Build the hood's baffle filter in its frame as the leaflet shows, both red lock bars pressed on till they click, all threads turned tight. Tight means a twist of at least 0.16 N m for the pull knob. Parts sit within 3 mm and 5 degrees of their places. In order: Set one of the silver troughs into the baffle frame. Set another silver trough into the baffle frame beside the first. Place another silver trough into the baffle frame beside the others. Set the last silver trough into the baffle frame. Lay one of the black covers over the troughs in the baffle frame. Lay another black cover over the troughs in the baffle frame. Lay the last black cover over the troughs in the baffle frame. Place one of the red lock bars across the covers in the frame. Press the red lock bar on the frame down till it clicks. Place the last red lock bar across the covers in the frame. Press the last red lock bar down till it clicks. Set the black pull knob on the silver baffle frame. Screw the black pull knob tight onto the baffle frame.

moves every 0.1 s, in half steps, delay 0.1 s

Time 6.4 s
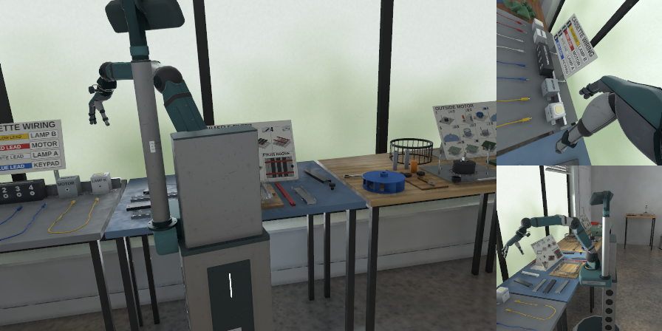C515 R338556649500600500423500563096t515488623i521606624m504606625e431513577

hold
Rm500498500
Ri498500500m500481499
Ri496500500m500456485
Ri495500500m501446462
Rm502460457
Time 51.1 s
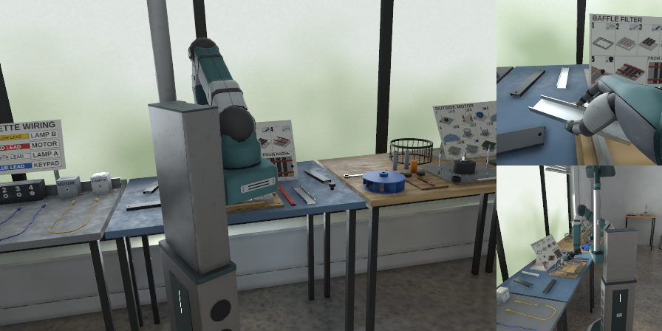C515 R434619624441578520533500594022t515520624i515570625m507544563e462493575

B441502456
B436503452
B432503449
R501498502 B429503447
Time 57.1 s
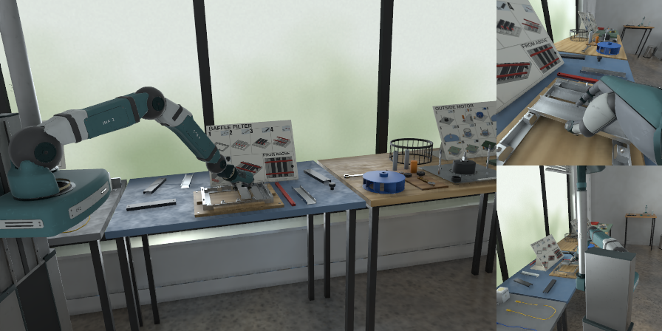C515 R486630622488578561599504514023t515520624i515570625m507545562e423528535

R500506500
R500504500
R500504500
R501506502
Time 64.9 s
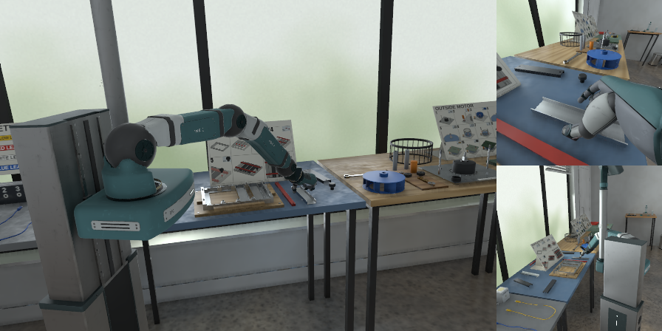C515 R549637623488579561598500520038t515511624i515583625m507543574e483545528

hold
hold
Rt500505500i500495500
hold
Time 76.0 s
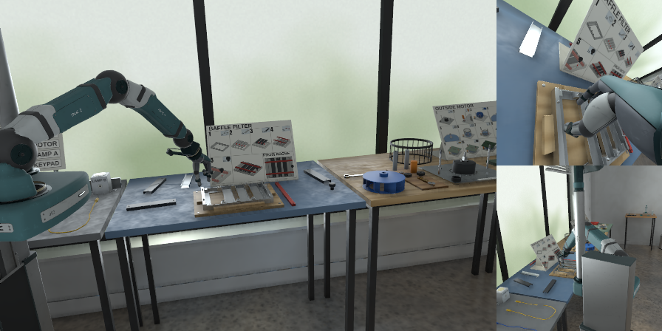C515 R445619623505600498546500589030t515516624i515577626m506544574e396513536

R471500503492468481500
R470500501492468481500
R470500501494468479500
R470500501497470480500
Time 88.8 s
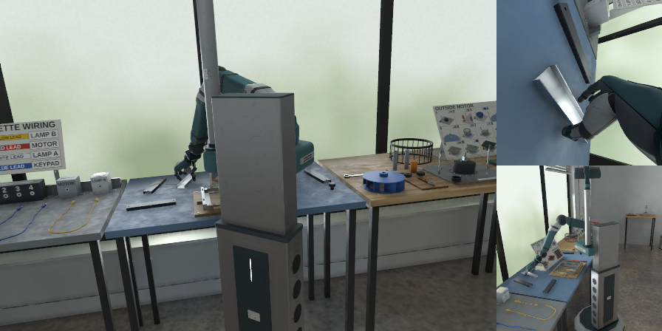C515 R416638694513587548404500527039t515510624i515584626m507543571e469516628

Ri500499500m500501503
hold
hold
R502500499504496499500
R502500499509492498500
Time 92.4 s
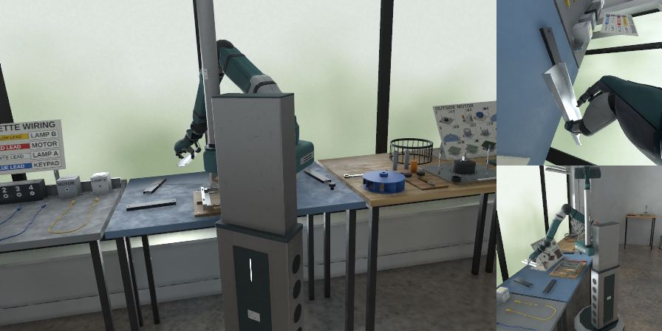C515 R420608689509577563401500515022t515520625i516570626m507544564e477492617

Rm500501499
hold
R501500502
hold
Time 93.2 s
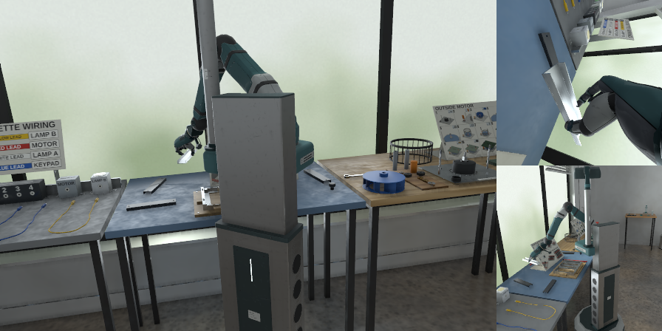C515 R417604685507577564401500511022t515520624i516570626m507545563e476489613

B500500541
B500500526
R503498500500500500500 B500500511
R501498502 B499500506
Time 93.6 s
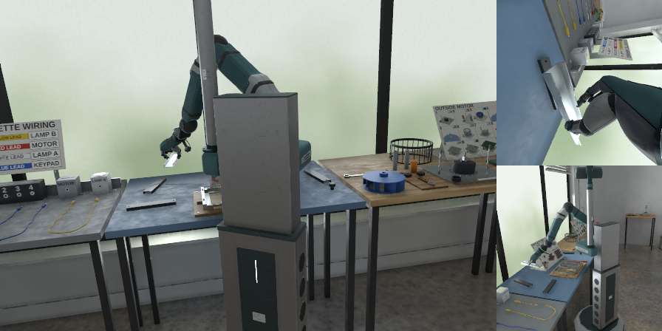C515 R405604674501577564400500502022t515520624i516570626m507545563e471489610

B498500510
R500500500 B497500518
B496500525
R502500499 B494500531
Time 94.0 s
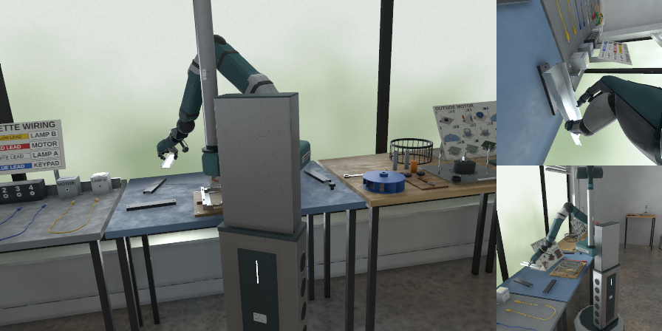C515 R400604670499577564400500498022t515520624i516570626m507545563e468489607

R500498497 B493500536
B493500542
R499498498 B492500548
R500500500 B491500553
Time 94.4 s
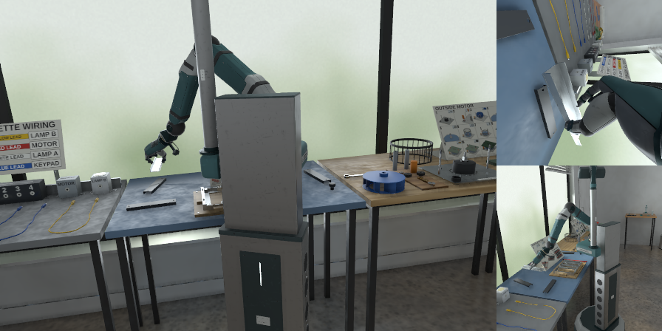C515 R387604654492577564401500487022t515520624i516570626m507545563e461489599

B490499558
B489499563
B488499567
B488499570
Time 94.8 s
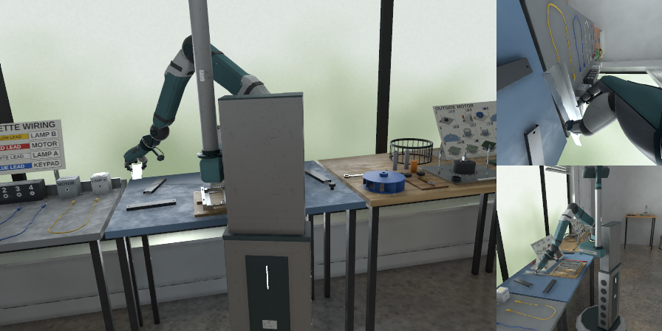C515 R372604631483577562404500473022t515520624i516570626m507545563e454489589

R500498497 B488499575
B487499578
B486499581
B485499584
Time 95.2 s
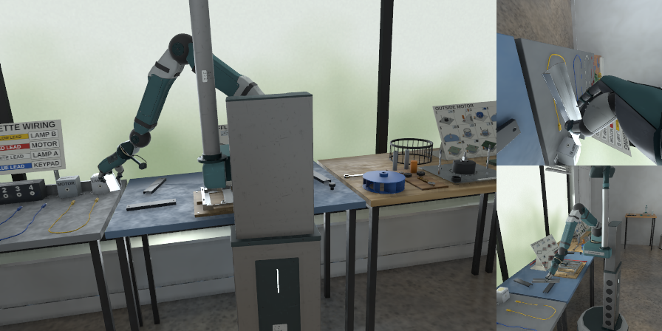C515 R356604590468577556413500451022t515520624i516570626m507545563e445489566

B485499587
B485499589
B485499590
B484499591
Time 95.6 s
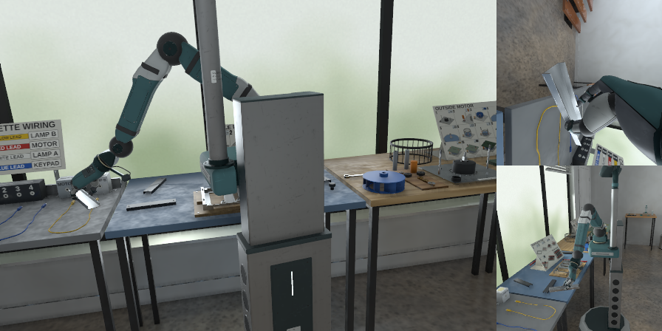C515 R350604550457577548426500433022t515520624i516570626m507545563e443489548

R502500499 B484499592
B484499592
B484499592
R500498500 B484499591
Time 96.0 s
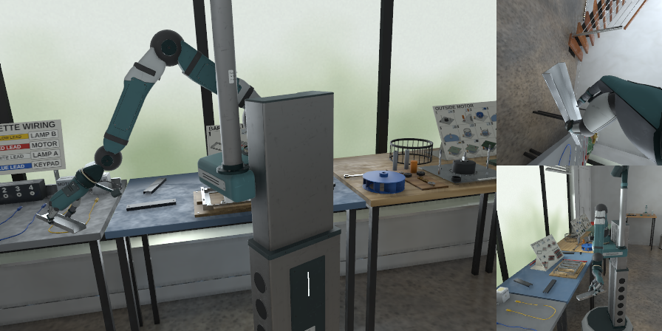C515 R356604497445577533448500415022t515520624i516570626m507545563e446489518

B485498590
B485498589
B485498586
Rt502514497 B486499583
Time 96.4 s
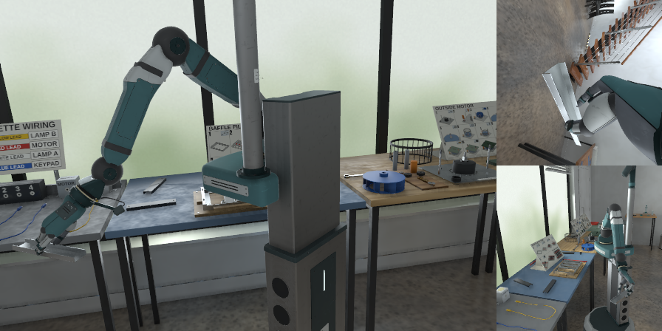C515 R371604458439577520468500405022t515520624i516570626m507545563e452489502

B486499580
B487499578
B487499574
B488499570
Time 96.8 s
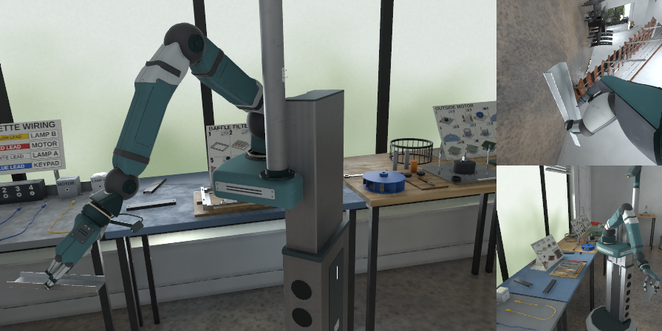C515 R395604422436577506491500400022t516520624i516570626m507545563e464489484

R500500503 B488499565
B490499561
B490499556
B491499551
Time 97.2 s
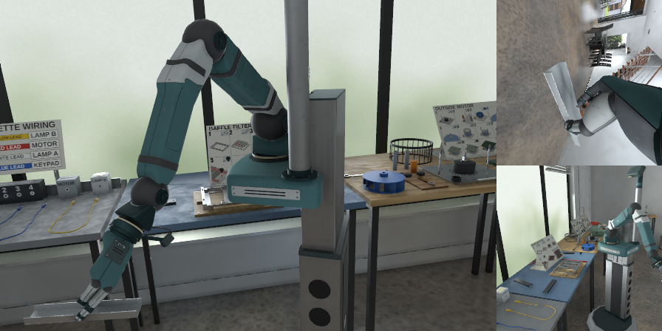C515 R424604396436577492512500401022t516520624i516570626m507545563e480489469

B492499546
B494499540
R498498501 B494499535
B495499529
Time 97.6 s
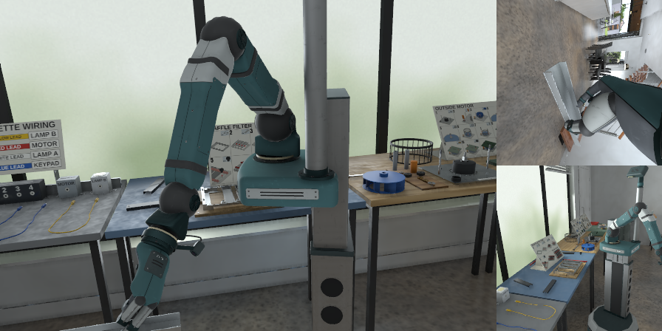C515 R442604384438577485523500403022t516520624i516570626m507545563e487489464

B496499523
B497499516
R497500503 B498499510
B499499503
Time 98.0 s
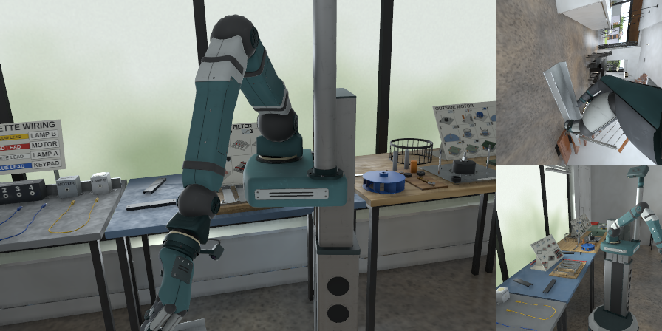C515 R454604377439577480530500405022t516520624i516570626m507545563e493489461

B500499491
B500499476
R498500501 B500499467
B500499471
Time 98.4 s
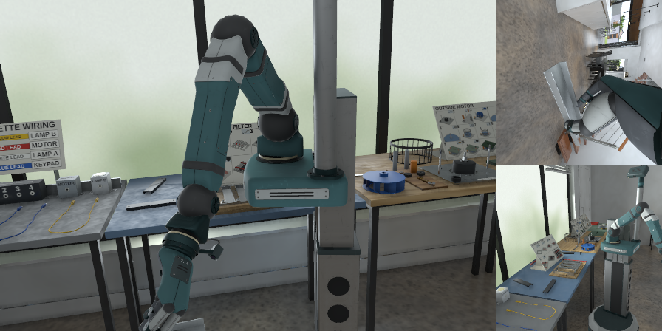C515 R448604380438577483527500404022t516520624i516570626m507545563e490489463

hold
B494499500
B484499509
R504498499t500513497 B473499512
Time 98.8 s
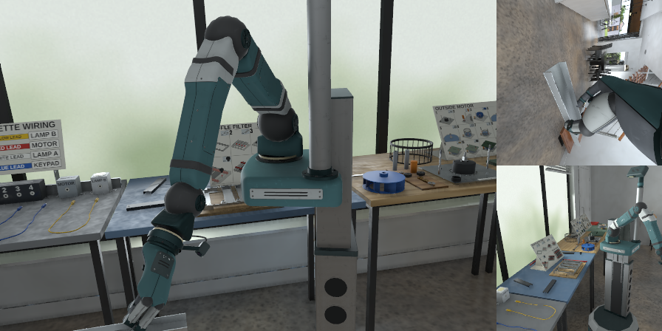C515 R444605383438577485523500403022t516520624i516570626m507545563e490489463

B464499512
B456499514
B448499518
B441499522
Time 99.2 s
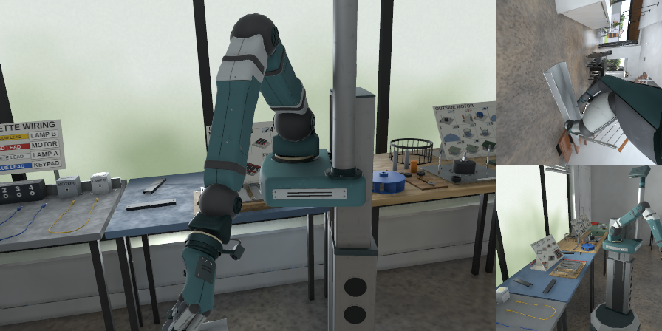C515 R469604376439577481530500404022t516520624i516570626m507545563e513489458

B435499526
R503498500 B431499529
B428499531
B427499532
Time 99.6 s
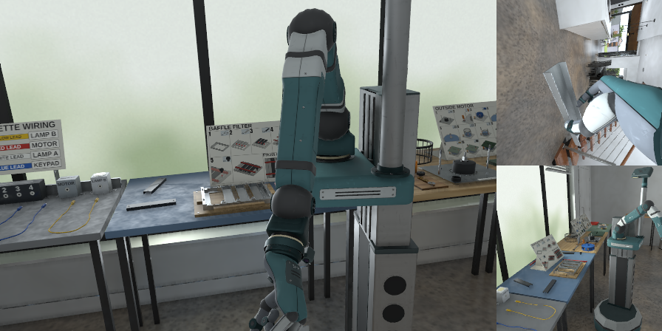C515 R508604367441577476538500407022t516520624i516570626m507545563e546489453

B427499533
B429499534
B433499533
B439499531
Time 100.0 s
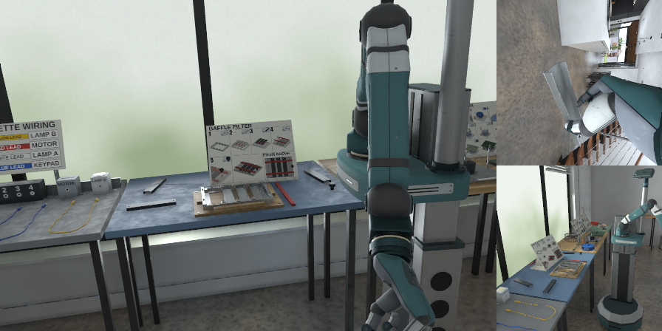C515 R552604362443577470546500411022t516520624i516570626m507545563e581489451

B445499528
B452499524
B460500519
B469500515
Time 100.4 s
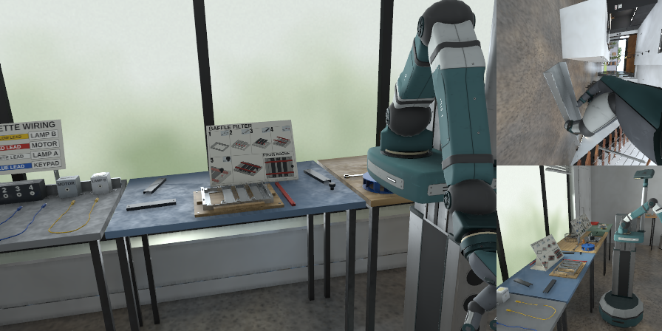C515 R582604360445577467552500415022t516520624i516570626m507545563e601489451

R496500501 B479500511
B490500507
hold
hold
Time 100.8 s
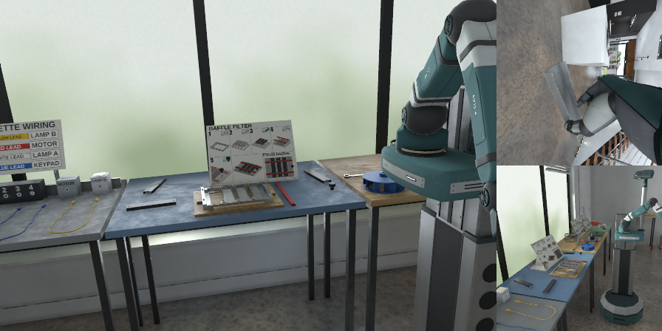C515 R596604361446577465554500416022t516520624i516570626m507545563e612489451

hold
hold
hold
hold
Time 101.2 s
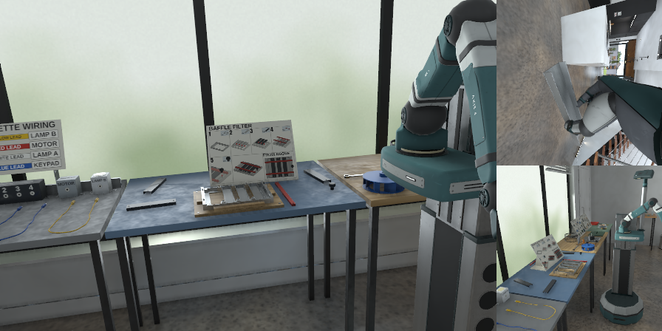C515 R596604361446577465555500416022t516520624i516570626m507545563e612489451

R486500521500502500500
R472502545500506500500
R457502571500510500500
R445504585500514500500
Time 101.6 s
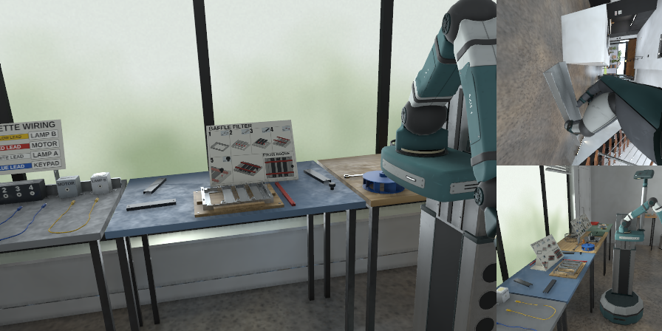C515 R594605365446577466553500415022t516520624i516570626m507545563e611488453

R442504593500516500500
R438506596500516500500
R437506597500518500500
R434504597500520500500
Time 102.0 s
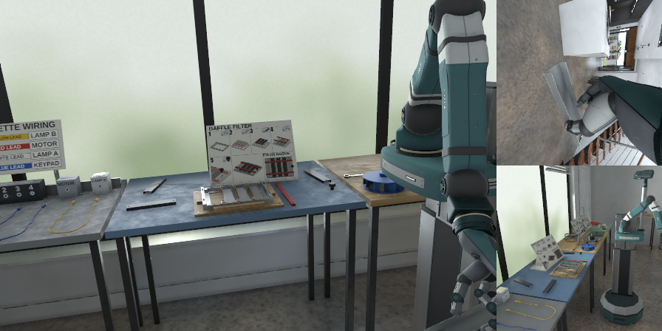C515 R583606383443577471544499410022t516520624i516570626m507545563e606483459

R434504597500520500500
R434506597500522500500
R432506598500522500500
R430506595500524500500
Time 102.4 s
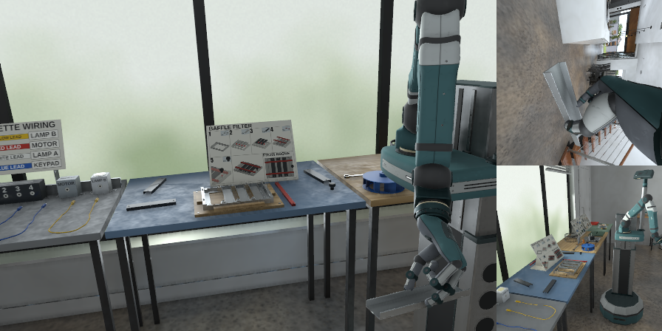C515 R569607405439577480529499404022t516520624i516570626m507545563e598479466

R425506591500526500500
R419506588500528500500
R414506582500528503500
R412508581500530503500
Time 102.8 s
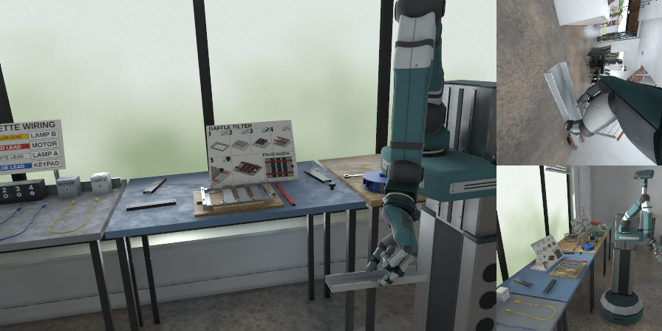C515 R555608424437577491511498401022t516520624i516570626m507545563e590479471

R409508578500530500500
R410508580500530500500
R412508581500530500500
R415508586501530502500
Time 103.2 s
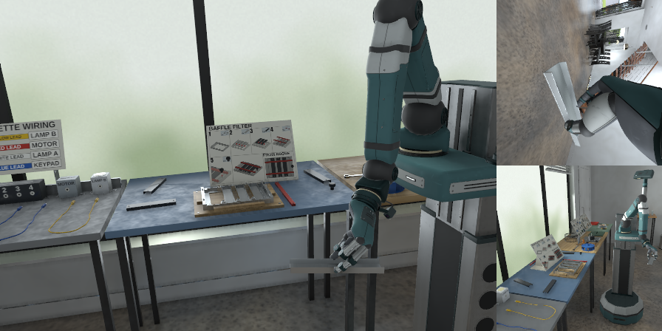C515 R540609438436577503493498400022t516520624i516570626m507545563e582480475

R423508593500530503500
R432506598498530501500
R439506603500530500500
R443506605500530500500
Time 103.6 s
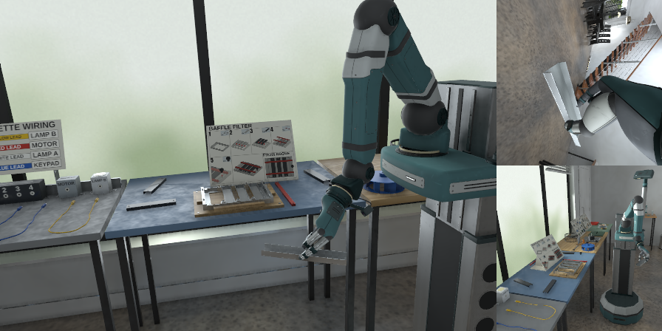C515 R525611456438577516473497404022t516520624i516570626m507545563e573482483

R444508606501530502500
R446508608500530503500
R452508610498530501500
R459508612500530500500
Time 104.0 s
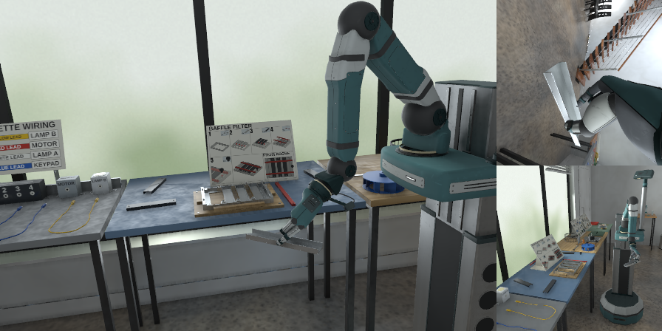C515 R515613477442577528453497412022t516520624i516570626m507545563e566483493

R469508615500530500500
R477508618501530502500
R486508619501530502500
R488508620500530500500t499514498
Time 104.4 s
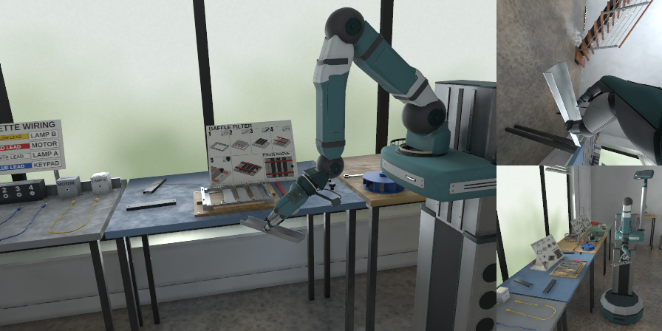C515 R509615502450576540434496425022t516520624i516570626m507545563e560485507

R491508620500532500500
R488506620501530502500
R479506617501530502500
R467506616501528502500
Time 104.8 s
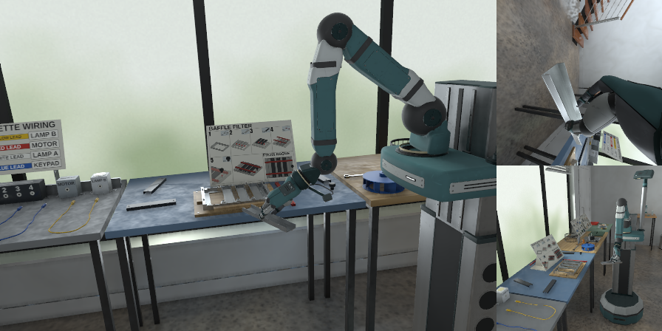C515 R508616523458577549421496439022t515520624i516570626m507545563e558486517

R454506612500526500500
R446504608500522500500
R440502604500520500500
R436502603501518502500t502514497
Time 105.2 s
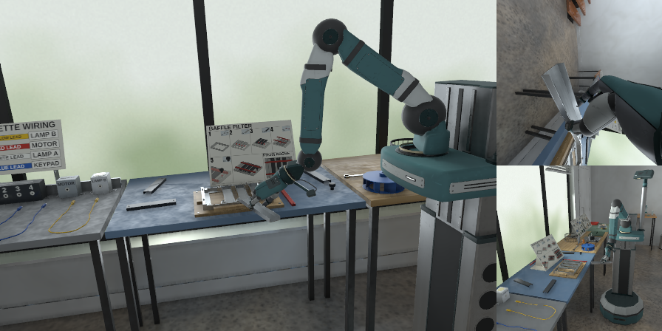C515 R498617547468577556411495455022t514520624i516570626m507545563e557490531

R435502601501518502500
R437502600500516500500
R437502600500514500500
R437502600501514502500
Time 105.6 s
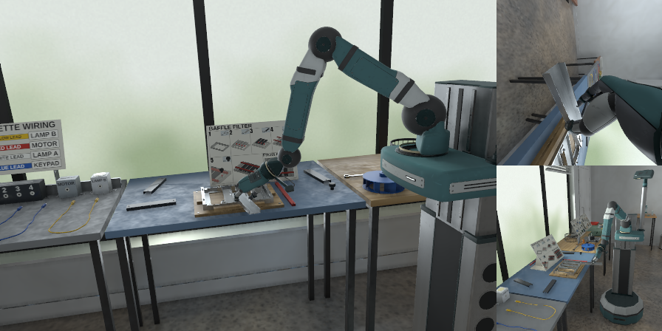C515 R486618568475577559406495466022t515520624i516570626m507545563e555495540

R437502600501512502500
R437502600501512502500
R437502600500512500500
R437502597500510500500
